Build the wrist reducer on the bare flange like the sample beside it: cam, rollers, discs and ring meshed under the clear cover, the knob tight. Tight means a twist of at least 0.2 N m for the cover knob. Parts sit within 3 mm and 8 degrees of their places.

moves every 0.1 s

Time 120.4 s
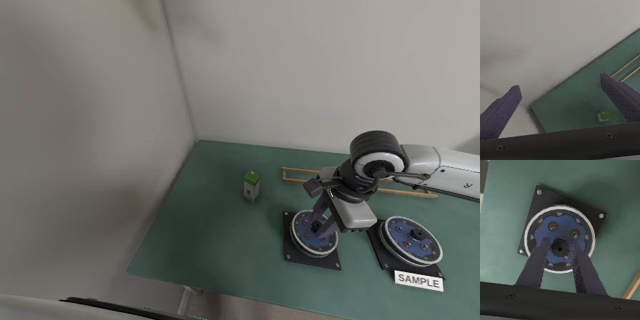C545 R553609297500600500484500599035e621539263 L477480366540576552579500439128e464472271

R500500500500444499500
R500500500500444499500
R500500500500445500500e499495501
R500500500500445500500
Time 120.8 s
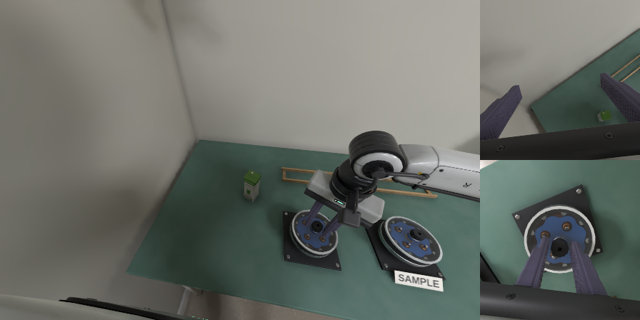C545 R553609297500600500416500555035e621538264 L477480366540576552579500439128e464472271

R500500500500445500500
R500500500500445500500
R500500500500445499500
R500500500500445499500
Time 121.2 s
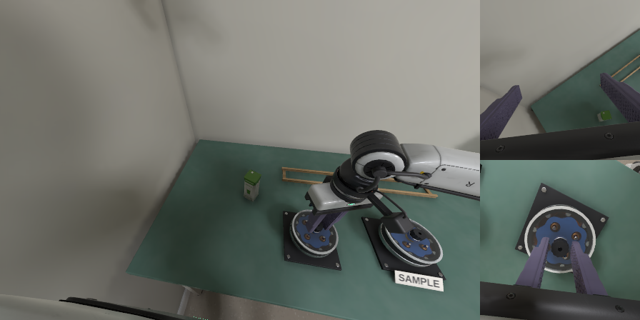C545 R553609297500600500403500475035e621538264 L477480366540576552579500439128e463472271

R500500500500444500500
R500500500500448500500e500496500
R500500500500468500500
R500500500500489500500
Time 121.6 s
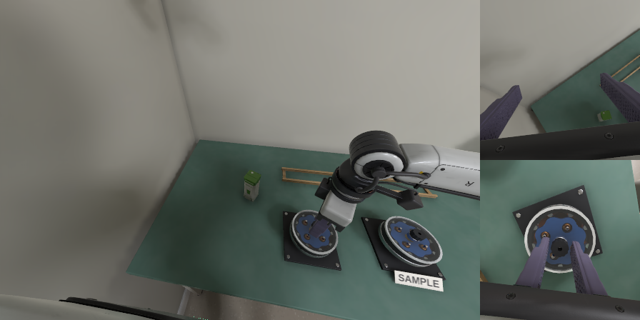C545 R553609297500600500442500419035e621537264 L477480366540576552579500439128e464472271

R500500500
R500500500500500500481
hold
hold
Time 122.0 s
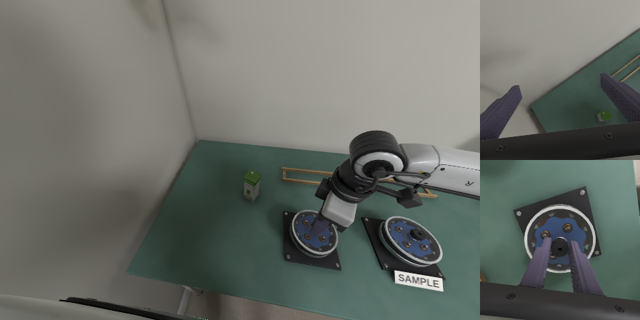C545 R553609297500600500443500418026e621537264 L477480366540576552579500439128e464472271

hold
hold
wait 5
R500500499500523500500
R500500499500547500500
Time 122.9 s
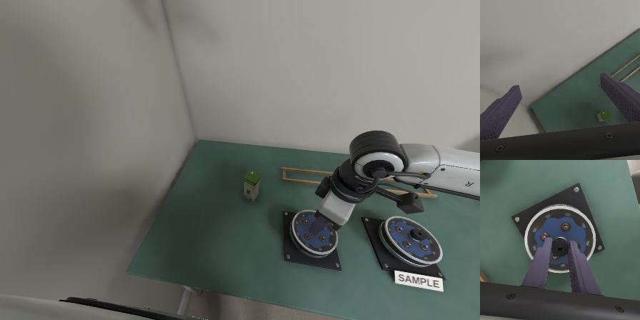C545 R553609297500600500425500434026e621537264 L477480366540576552579500439128e464472271

R500500499500555500500
R500500499500555500500
R500500499500555500500e499499501
R499500499500555500500
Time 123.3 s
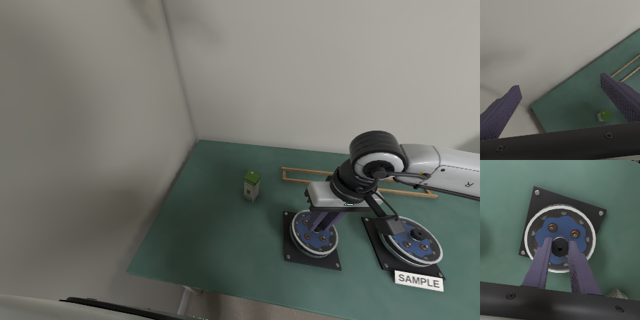C545 R553609297500600501401500511026e621538264 L477480366540576552579500439128e464471271

R499500499500555500500
R499500499500555500500
R499500499500556501500
R499500499500556501500e501499499
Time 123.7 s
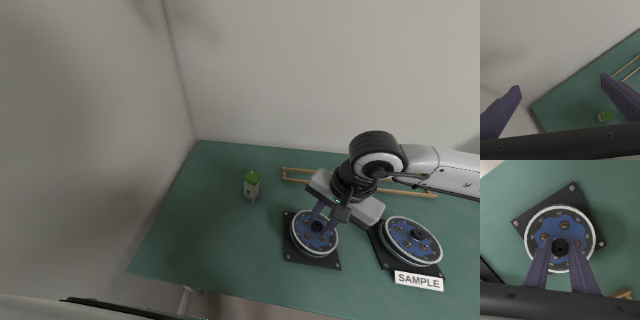C545 R553609297500600501441500581026e620539264 L477480366540576552579500439128e463472271

R499500499500555501500
R499500499500555501500
R499499499500555501500
R499499499500555501500
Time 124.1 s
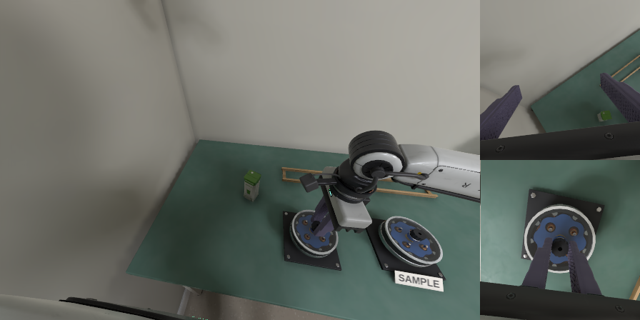C545 R553609297500600500520500598026e620539264 L477480366540576552579500439128e463472271

R499499500500555501500e501499499
R499499500500556500500
R499499500500556500500
R499499500501555501500
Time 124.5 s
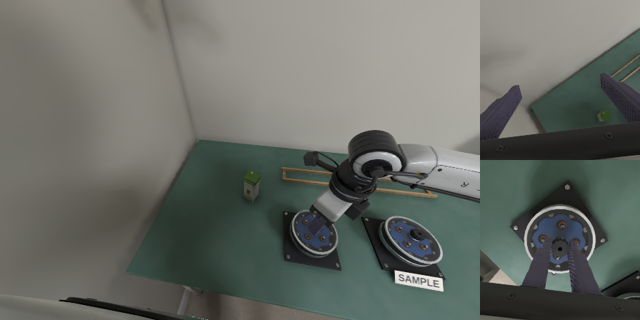C545 R553609297500600500586500551026e620540264 L477480366540576552579500439128e463472271

R499499500501555500500
R499499500500555500500e501498500
R499499500500555500500
R499499500500556500500
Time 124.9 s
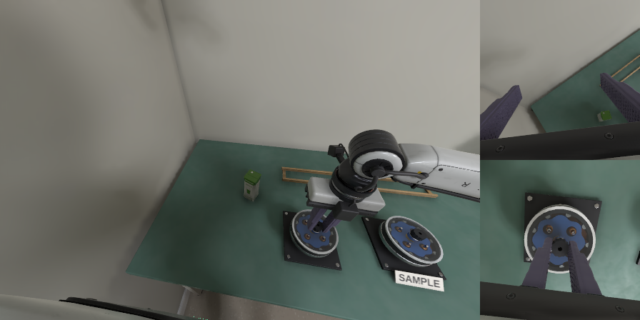C545 R553609297500600500596500471026e620540264 L477480366540576552579500439128e463472271

R499499500501556500500
R500499500500555500500
R500499500500555500500
R500499500500556500500
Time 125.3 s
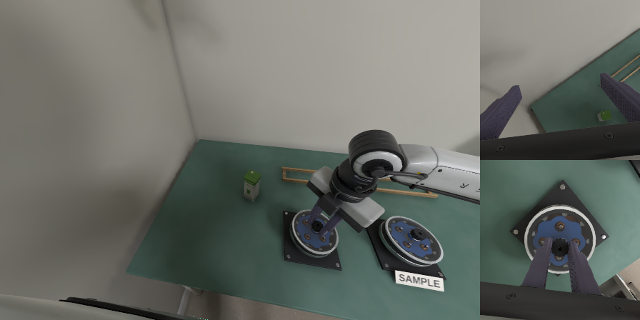C545 R553609297500600500542500409026e620541264 L477480366540576552579500439128e463472271

R500499500501556500500e501499499
R500499500501551500510
R500499500500532500509
hold
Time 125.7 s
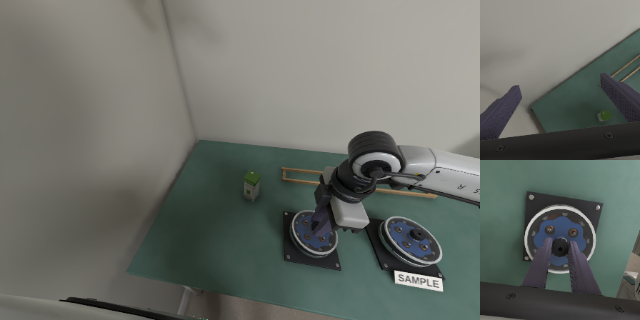C545 R553610297500600500484500401026e620542264 L477480366540576552579500439128e464472271

hold
R500499499500500500500
hold
R500500500500496500500
